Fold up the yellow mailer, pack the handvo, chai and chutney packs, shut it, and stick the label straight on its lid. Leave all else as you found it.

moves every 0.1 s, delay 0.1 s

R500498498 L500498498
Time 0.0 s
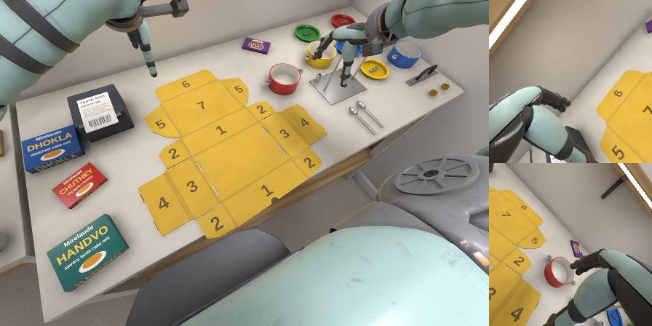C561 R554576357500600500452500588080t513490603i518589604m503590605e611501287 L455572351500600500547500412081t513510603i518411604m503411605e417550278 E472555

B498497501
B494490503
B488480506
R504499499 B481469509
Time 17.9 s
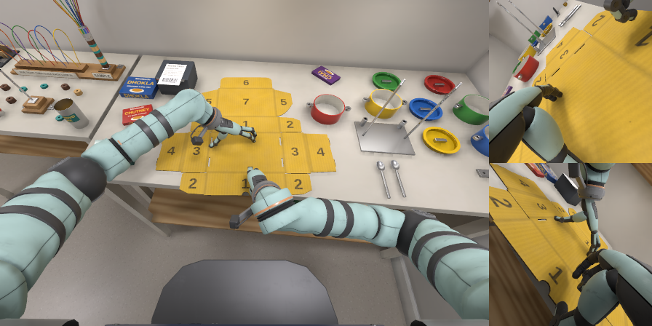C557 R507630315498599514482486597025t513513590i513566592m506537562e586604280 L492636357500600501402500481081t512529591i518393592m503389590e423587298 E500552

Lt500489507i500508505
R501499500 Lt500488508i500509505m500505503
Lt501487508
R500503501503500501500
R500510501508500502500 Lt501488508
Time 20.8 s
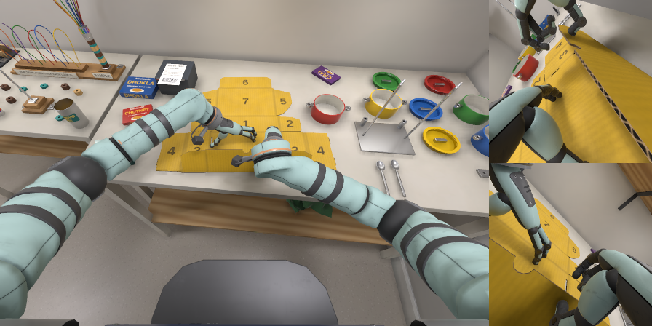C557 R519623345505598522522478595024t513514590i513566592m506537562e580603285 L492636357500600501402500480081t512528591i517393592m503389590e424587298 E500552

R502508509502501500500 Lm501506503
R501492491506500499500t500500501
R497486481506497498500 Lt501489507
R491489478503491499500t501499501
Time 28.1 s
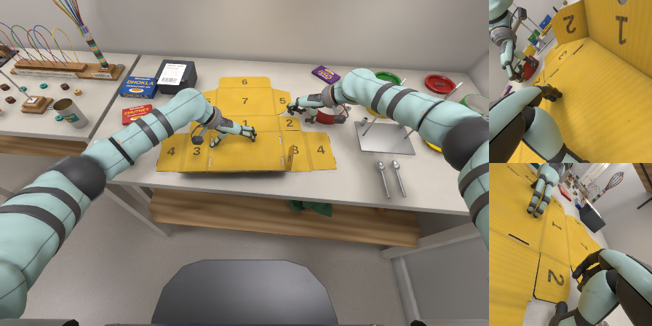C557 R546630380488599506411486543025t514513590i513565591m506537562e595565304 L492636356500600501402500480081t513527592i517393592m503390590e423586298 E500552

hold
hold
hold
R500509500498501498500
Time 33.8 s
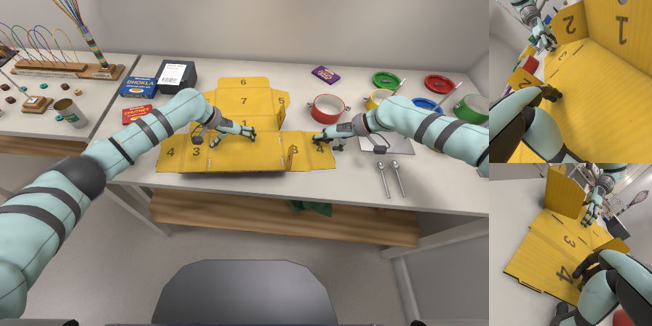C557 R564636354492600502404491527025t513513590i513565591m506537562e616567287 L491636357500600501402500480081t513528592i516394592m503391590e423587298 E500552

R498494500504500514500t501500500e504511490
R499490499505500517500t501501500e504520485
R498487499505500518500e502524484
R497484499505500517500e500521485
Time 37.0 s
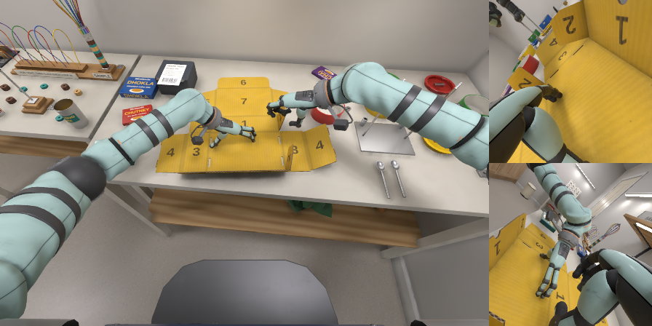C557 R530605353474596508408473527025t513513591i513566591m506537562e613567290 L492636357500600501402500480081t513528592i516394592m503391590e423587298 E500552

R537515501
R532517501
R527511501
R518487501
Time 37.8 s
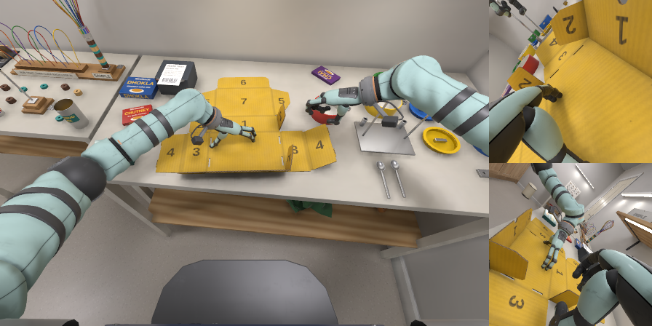C557 R550601354474596508407473527025t513513591i513566591m506537562e619565284 L492636357500600501402500480081t513528592i516394592m503391590e423587298 E500552

hold
hold
Rt500497503i500506503m499501504
Rt500486509i500520505m499509519
Rt500473509i503535502m498539534
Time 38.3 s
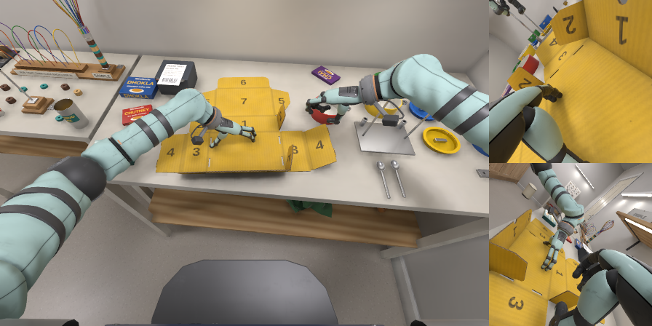C557 R550602354474596507407473527029t513511593i513569593m505537565e619565284 L492636357500600501402500480081t513528592i516394592m503391590e423587298 E500552

Rt500464499i504534496m499566525
Rt499469490i504522494m499565508
Ri503512495
hold
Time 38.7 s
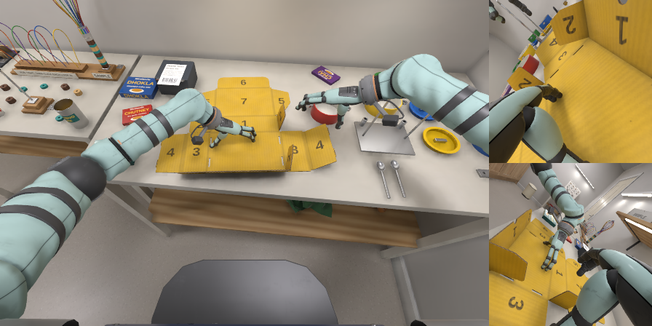C557 R550602354474596507407473527080t513473594i517606592m504602595e619565284 L492636357500600501402500480081t513528592i516394592m503391590e423587298 E500552

Rt500497497
R502500500500500501500t500502501i500497502m500498502
R512504500500499502500t500508507i500491507m500491508
R522508499501498504500t500511508i500487509m500489509
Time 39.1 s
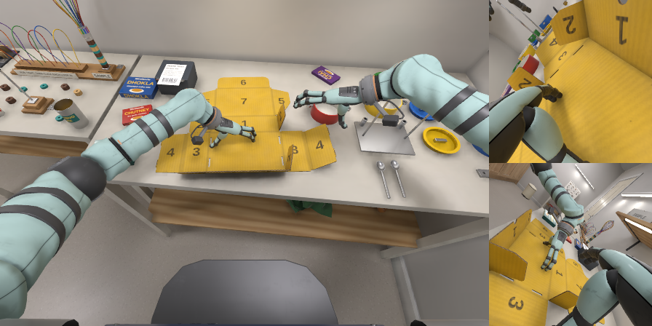C557 R550602354473596508408472527080t513469590i518610590m503610591e619565284 L492636357500600501402500480081t513528592i516394592m503391590e423587298 E500552

R527510498501498505500t500510507i500488508m500488508
R528511497501498505500i500488508m500487508e505507490
R527512498501497505500t500504502i500490506m500488505e503507491
R525514498501498504500t500504502i500488505m500488503
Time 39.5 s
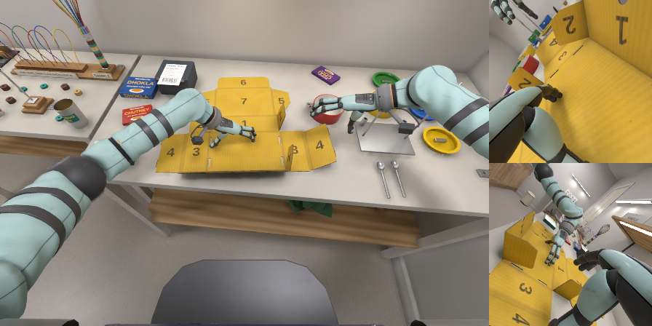C557 R562607353466594508409465523080t513481599i518595602m504594603e622569278 L491636357500600501402500480081t513528592i516394592m503391590e423587298 E500552

R518520499501498504500t500505503i500486503m500488501
R510525499501498504500t500507504m500489501e490524498
R502527500501498503500t500507503i500490500m500487500
R494527500t500509503i500489500m500488501
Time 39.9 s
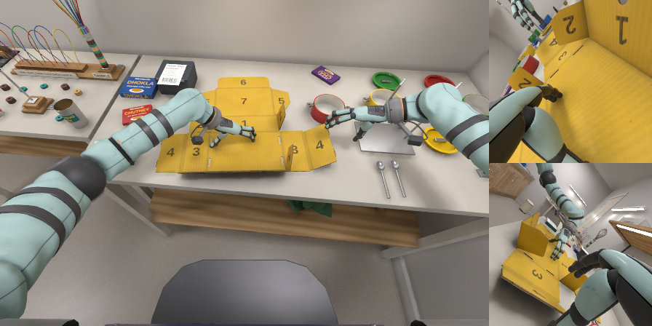C557 R569616352459591508411458519079t513487602i518579606m504579605e619578277 L491636357500600501402500480081t513528592i517394592m503391590e423587298 E500552

R486524500500500500500t500511502i500491500m500495500
R482519499t500511501i500496500m500495500
R487510499t500512500i500498500
Rt500510500
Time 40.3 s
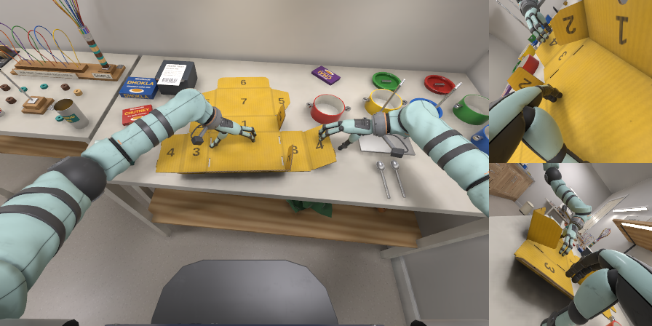C557 R564626352458591508411457518057t513500605i518570606m504570605e615583277 L492636357500600501402500480081t513528592i517394592m503391590e423587298 E500552

Rt500501500i500498500
Rt500511500i500490499m500495499
Rt500503500i500499500m499500500
Ri500501500m499500500
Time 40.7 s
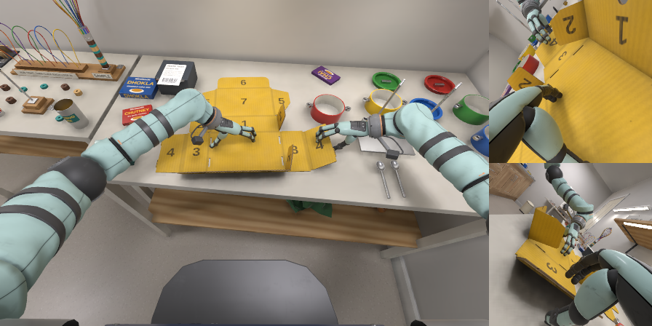C557 R563626352458591508411458519043t513509605i518564605m504566605e615583277 L492636357500600501402500480081t513528592i516394592m503391590e423587298 E500552

Rt500503499i500498500m500496500
Ri500495500
Rt500505500
Rt500505500i500495500m500496500
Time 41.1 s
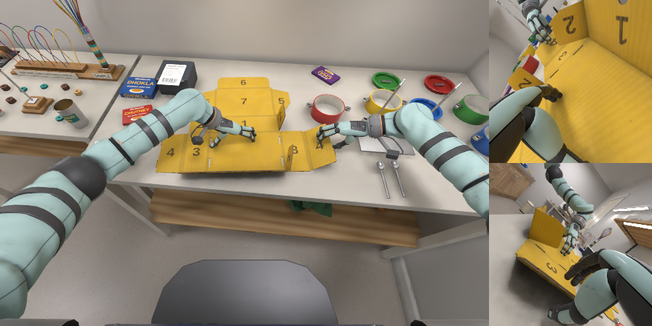C557 R563626352458591508411458519037t513513604i518562605m503563605e615583277 L492636357500600501402500480081t513528592i516394592m503391590e423587298 E500552

Ri500495500m500496500
Rt500504500i500495500m500496500
Rt500504500i500495500m500496500
Rt500504500i500494500m500496500
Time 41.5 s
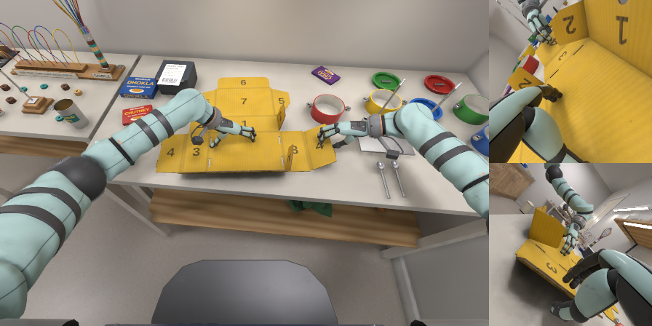C557 R563626352458591508411458519027t513517604i518557605m503559605e615583277 L492636357500600501402500480081t513528592i516394592m503391590e423587298 E500552

Rt500504500i500494500m500496500
Rt500504500i500494500m500496500
Rt500504500i500494500m500496500
Rt500505500i500494500m500496500
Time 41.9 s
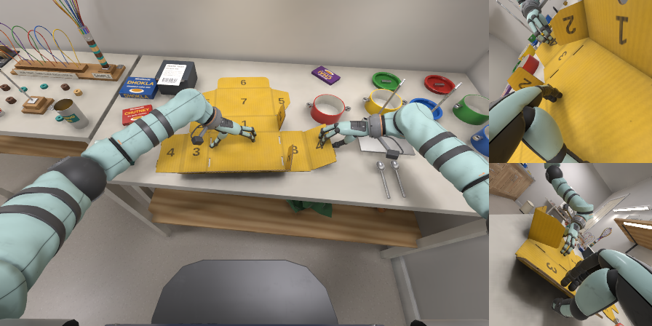C557 R563626352458591508411458519017t513522604i518550606m503554605e615583277 L492636357500600501402500480081t513528592i516394592m503391590e423587298 E500552

Rt500505500i500494500m500496500
Rt500505500i500494499m500496500
Rt500505500m500496500
Rt499500500i500498499m500496500
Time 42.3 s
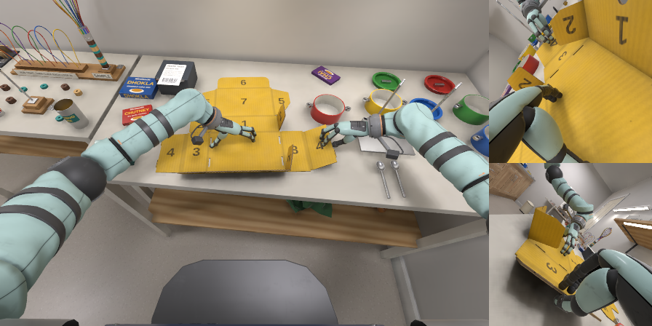C557 R563626352458591508411458519007t513527605i518545606m503549605e615583277 L492636357500600501402500480081t513528592i516394592m503391590e423587298 E500552

Rm500495500
Rt500504499i499497499m500499500
Rt501513497i499493498m500498499
Rt502521493i499489496m500496497
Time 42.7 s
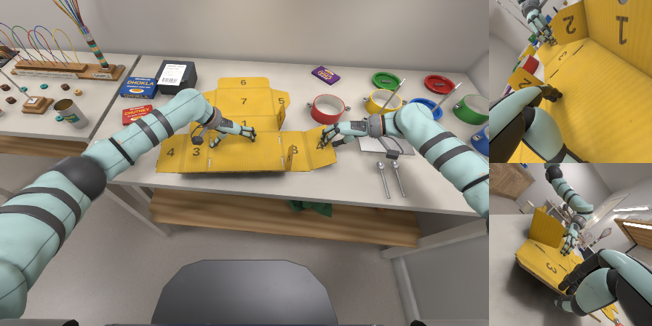C557 R563626352458591508411458518007t513526605i518544605m503547606e615583277 L492636357500600501402500480081t513528592i516394592m503391590e423587298 E500552

Rt502523491i499487494m500494496
Rt502520492m501492496
Rt502518493i498486493
hold
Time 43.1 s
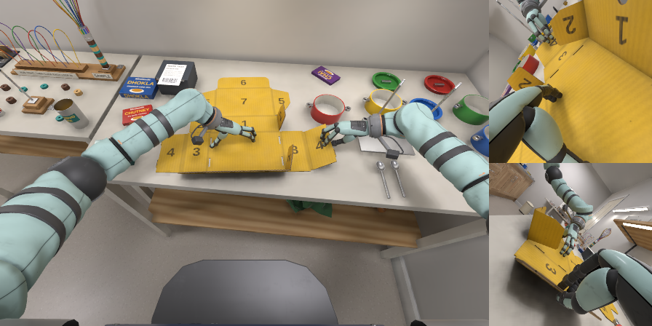C557 R563626352458590509412457518002t513531604i519543605m504548605e615583277 L492636357500600501402500480081t513528592i516394592m503391590e423587298 E500552

R500502500m500492496
hold
R500501501
R495488502
